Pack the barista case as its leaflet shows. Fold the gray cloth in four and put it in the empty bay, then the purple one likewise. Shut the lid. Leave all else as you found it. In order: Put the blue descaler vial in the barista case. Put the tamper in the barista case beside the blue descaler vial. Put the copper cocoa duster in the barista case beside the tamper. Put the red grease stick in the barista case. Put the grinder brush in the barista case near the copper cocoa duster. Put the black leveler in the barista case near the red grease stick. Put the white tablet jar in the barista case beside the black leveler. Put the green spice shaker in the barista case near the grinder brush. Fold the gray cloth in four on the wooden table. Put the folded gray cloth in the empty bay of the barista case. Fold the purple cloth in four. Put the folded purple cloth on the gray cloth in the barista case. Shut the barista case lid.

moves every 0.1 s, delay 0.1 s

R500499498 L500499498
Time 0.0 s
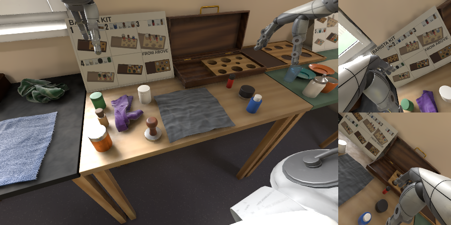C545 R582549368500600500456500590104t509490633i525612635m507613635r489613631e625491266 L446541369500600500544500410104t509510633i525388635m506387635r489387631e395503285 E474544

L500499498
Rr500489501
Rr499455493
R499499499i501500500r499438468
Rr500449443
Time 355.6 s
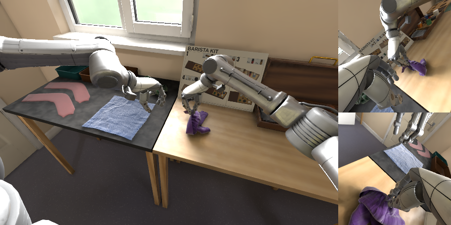C542 R526614384510599499401510512000t517542636i526555636m509553636r489547560e590569310 L486592365511599510429515431034t514474634i525424635m507424635r489457571e380529321 E517541

Rt503528488
Rt503528489
Rt503528489
Rt503528489
Rt503528488
R501497498t503528488
R501495498501502501500t503528488
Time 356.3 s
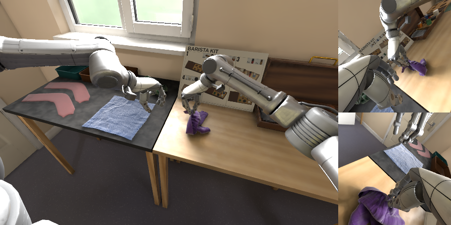C542 R525614384510599499401510512000t517542636i526555636m509553636r489547560e590569310 L486592365511599510429515431034t514474634i525424635m507424635r489457571e380529321 E517541

R502490496501504501500t503528488
R503485494500506501500t503528489
R503480494500507501500t503528489
R503478493500508502500t503528489
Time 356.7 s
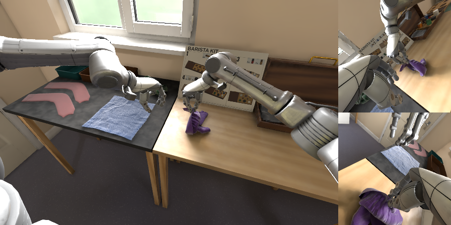C542 R526609382509600499402509519000t517542636i526555636m509552636r489547560e593568309 L486592365511599510429515431034t514474634i525424635m507424635r489457571e380529321 E517541

R503478493501508502500t503528488
R504478493501509502500t503528488
R504478493500509501500t503528488
R503478492500508501500t503528489
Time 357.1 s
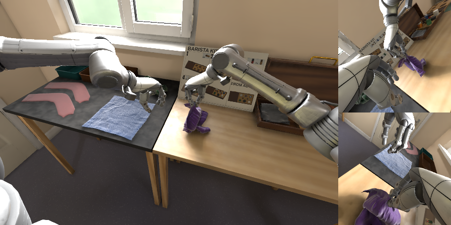C542 R527600380506600499405506531000t517542635i526555636m509552636r489547560e599566307 L486592365511599510429515431034t514474634i525424635m507424635r489457571e380529321 E517541

R503478492500508502500t503528489e510490497
R503478492500509502500t503528489
R504478493501509502500t503528488
R504479493501508502500t503528488
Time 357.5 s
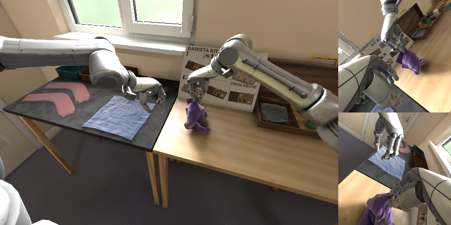C542 R528591377504600498410504543000t517542636i526555636m509553637r489547560e604562305 L486592365511599510429515431034t514474634i525424635m507424635r489457571e380529321 E517541

R505480493501508501500t503528488
R505481492501509501500t503528488
R505481492501509501500t503528488
R506482492501508502500t503528488
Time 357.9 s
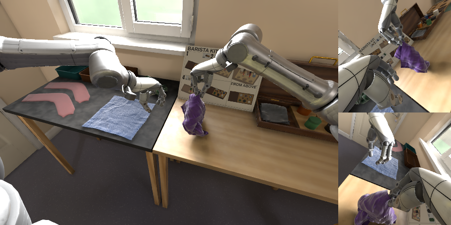C542 R530583375502600500416502554000t517542635i526555636m509552636r489547560e608559303 L486592365511599510429515431034t514474634i525424635m507424635r489457571e380529321 E517541

R506482492501508502500t503528488
R506483492501509501500t503528488
R505483492501509501500t503528488
R506483492501508501500t503528488
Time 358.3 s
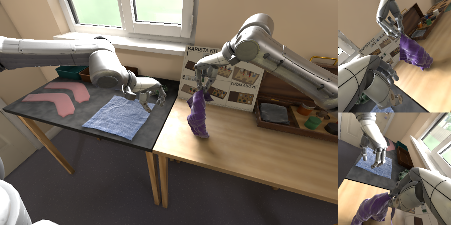C542 R532576372500600501424499564000t517542635i526555636m509552636r489547560e612557301 L486592365511599510429515431034t514474634i525424635m507424635r489457571e379529321 E517541

R506484492501508501500t503528488
R506484492501509501500t503528488
R507483492501509501500t503528488
R506482491502508501500t503528489
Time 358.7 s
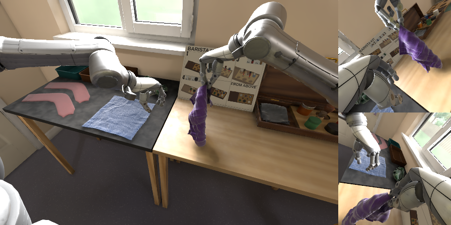C542 R534569370499600503432497574000t517542635i526555636m509552636r489547560e615554299 L486592365511599510429515431034t514474634i525424635m507424635r489457571e379529321 E517541

R506482491502508501500t503528489
R506483492501509501500t503528488
R506484492501509501500t503527489
R506484492501508501500t503527489
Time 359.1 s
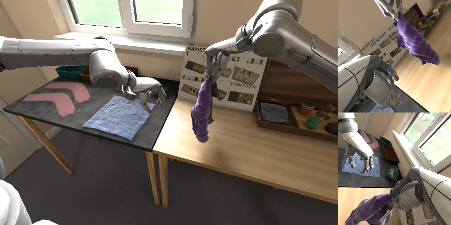C542 R536562367498600505442494582000t517543635i526555636m508551636r489547560e618551297 L486592365511599510429515431034t514474634i525424635m507424635r489457571e379529321 E517541

R506483492501508501500t503527489
R506482492501508501500t503527489
R506483492501508501500t503527489
R505484492502508501500t503527489
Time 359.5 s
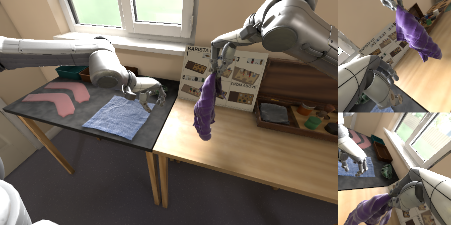C542 R539555364497600507453492588000t517543635i526555636m508550635r489547560e620547295 L486592365511599510429515431034t514474634i525424635m507424635r489457571e379529321 E517541

R504488493501507501500t503527489
R503491495501505501500t503527489
R502494497t503527489
R501497498t503527489
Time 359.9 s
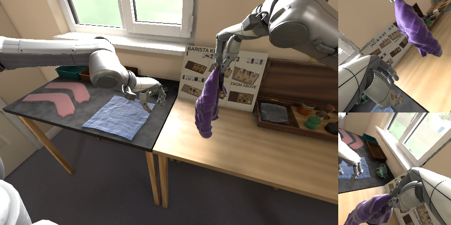C542 R540551362496599509461490591000t517543635i526555636m508551636r489547560e621544295 L486592365511599510429515431034t514474634i525424635m507424635r489457571e379529321 E517541

Rt503527489
Rt503527489
Rt503527489
R501499498t503527489
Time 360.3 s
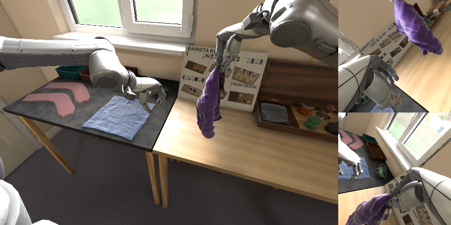C542 R540551362496599509461490591000t517544635i526555636m508551636r489547560e621544294 L486592365511599510429515431034t514474634i525424635m507424635r489457571e379529321 E517541

Rt503527489
Rt503527489
Rt503526489
Rt503526489
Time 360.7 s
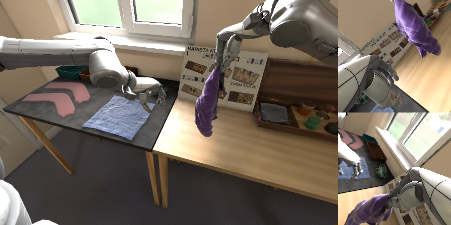C542 R540551362496599509461490591000t517544635i526555636m508551636r489547560e621544294 L486592365511599510429515431034t514474634i525424635m507424635r489457571e379529321 E517541

Rt503526489
Rt503526489
Rt503527489
Rt503527489
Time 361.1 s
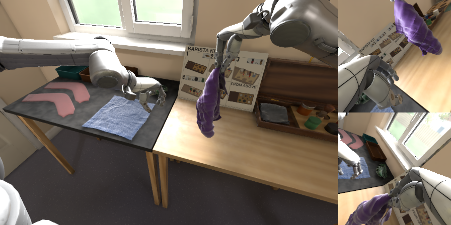C542 R540550362496599509461490591000t517544635i526554636m508551636r489547560e621544294 L486592365511599510429515431034t514474634i525424635m507424635r489457571e379529321 E517541

Rt503526489
Rt503526489
Rt503526489
Rt503526489
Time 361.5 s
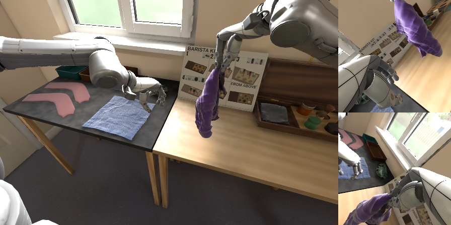C542 R540551362496599509461490591000t517544635i526554636m508551636r489547560e621544294 L486592365511599510429515431034t514474634i525424635m507424635r489457571e379529321 E517541

Rt503526489
Rt503526489
Rt503526489
Rt503526489
